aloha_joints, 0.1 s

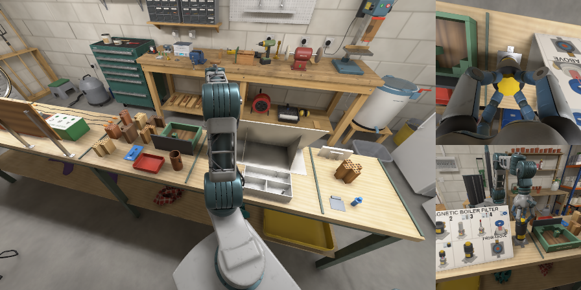R joints 15 14 17 91 1 72 145, 563 -244 174, 0 0 -100, -100 -8 0, 39, tips 0 -29 156, 30 0 157, 0 29 157, -28 0 157. Torso joints 589. Base. Camera 7 116 713, 59 -40 -71, -56 -83 0
[0.270, 0.251, 0.305, 1.581, 0.012, 1.257, 2.527, 0.24, 0.000, -0.029, 0.156, 0.030, 0.000, 0.157, 0.000, 0.029, 0.157, -0.028, 0.000, 0.157, 0.589, 0.000, 0.000, 0.000]

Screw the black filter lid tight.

[0.245, 0.289, 0.307, 1.573, 0.008, 1.263, 2.716, 0.15, 0.000, -0.005, 0.144, -0.009, 0.000, 0.134, 0.000, -0.010, 0.134, 0.011, 0.000, 0.133, 0.589, 0.000, 0.000, 0.001]
